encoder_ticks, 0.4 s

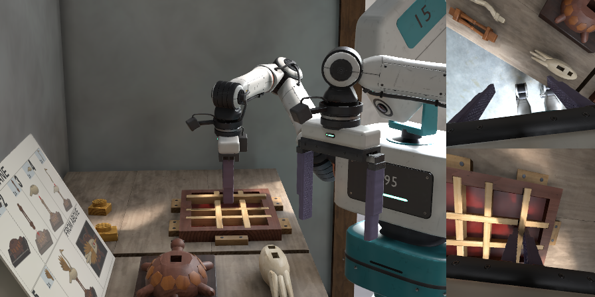R joints 41 129 -22 134 -56 94 62, 202 -418 812, -9 -11 -99, -64 -75 14, 13. L joints 141 20 -112 80 -44 97 -126, 429 98 936, 0 0 -100, 0 -100 0, 128. Torso joints 92. Base. Camera 1332 816 1342, -65 -72 -24, -74 67 -1
2510,3515,1799,3570,1410,3119,2753,13,3649,2275,775,2963,1549,3156,616,128,92,0,0,2048

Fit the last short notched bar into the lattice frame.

2523,3510,1787,3574,1412,3107,2754,0,3649,2276,775,2963,1549,3156,615,128,91,0,0,2048
